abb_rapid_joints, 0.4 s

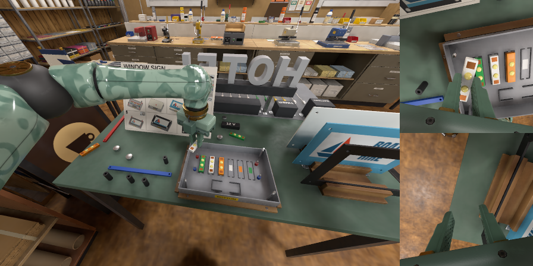R joints 112 112 -85 126 -133 133 -145, 277 -500 142, 0 0 -100, 93 36 0, 40. L joints 111 13 -99 89 131 -100 75, 497 12 99, 0 0 -100, -53 -85 0, 17. Torso joints 258. Base. Head 0 44. Camera 182 0 447, 72 0 -70, 0 -100 0
T_ROB_R: MoveAbsJ [112.3,112.0,-84.5,126.2,-133.0,132.9,-145.2], vmax, fine, tool0;
T_ROB_R: g_MoveTo 39.8;
T_ROB_L: MoveAbsJ [111.2,12.7,-99.3,89.4,130.7,-100.2,74.6], vmax, fine, tool0;
T_ROB_L: g_MoveTo 16.7;
Set_torso [258.4];
Set_base [0.0,0.0,0.0];
Set_head [0.1,44.0];

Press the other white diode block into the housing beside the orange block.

T_ROB_R: MoveAbsJ [112.4,112.0,-84.5,126.2,-132.9,132.8,-145.2], vmax, fine, tool0;
T_ROB_L: MoveAbsJ [113.8,-4.0,-102.6,80.4,133.3,-94.3,96.7], vmax, fine, tool0;
T_ROB_L: g_MoveTo 0.0;
Set_base [-0.1,-0.1,0.0];
